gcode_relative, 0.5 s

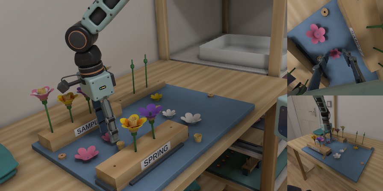R 474 393 51, 1 -9 -100, 99 16 0, 58. Base. Camera -259 545 470, 86 -32 -40, -38 -92 -10

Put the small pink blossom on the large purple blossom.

G91 G1 X0.0 Y0.0 Z0.0 A0.0 B0.0 C0.0 S45.0
